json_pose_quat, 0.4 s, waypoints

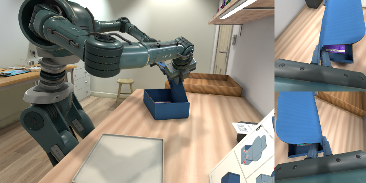R 534 -101 172, 18 71 -68, 91 14 39, 15. L 507 95 173, 37 -64 -67, -91 -12 -39, 5. Base. Camera 333 -884 345, 3 96 -28, 100 -2 2
{"right": {"position": [0.534, -0.101, 0.172], "rotation": [0.148, -0.539, -0.742, -0.371], "gripper": 0.015}, "left": {"position": [0.507, 0.095, 0.173], "rotation": [0.100, 0.638, -0.655, 0.392], "gripper": 0.005}, "base": [0.000, 0.000, 0.000]}

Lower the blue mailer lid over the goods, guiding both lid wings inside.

{"right": {"position": [0.534, -0.100, 0.171], "rotation": [0.149, -0.539, -0.741, -0.370], "gripper": 0.014}, "left": {"position": [0.506, 0.095, 0.173], "rotation": [0.101, 0.638, -0.655, 0.392], "gripper": 0.017}}
